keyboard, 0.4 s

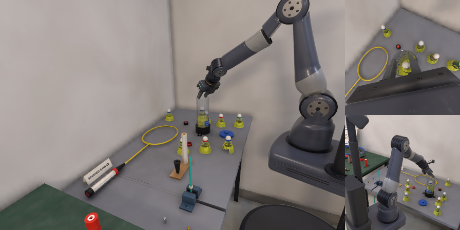R 152 301 1039, -26 77 59, 91 0 41, 35. Base. Camera 526, -2 36 93, 100 6 0

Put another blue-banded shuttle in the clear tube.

> a19 r19 w17 i1 q2 j1 z15
